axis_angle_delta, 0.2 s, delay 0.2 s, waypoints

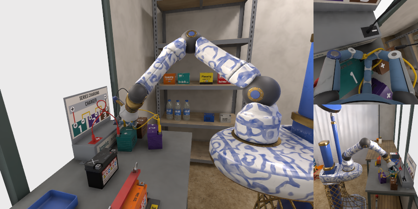R 600 -186 102, 41 -59 -70, -82 -58 1, 6, tips 0 -15 133, 9 5 131, -1 8 130. Base. Camera 392 566 393, 5 -97 -26, -100 -4 -4

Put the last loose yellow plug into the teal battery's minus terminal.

position: 0.0 0.0 -0.8; rotation: -0.13 0.99 0.00 1.4; gripper: 1.0; thumb: 0.0 2.2 -1.7; index: -2.3 -1.3 -2.2; middle: 1.6 -1.7 -2.1
base: 0.0 0.0 0.0
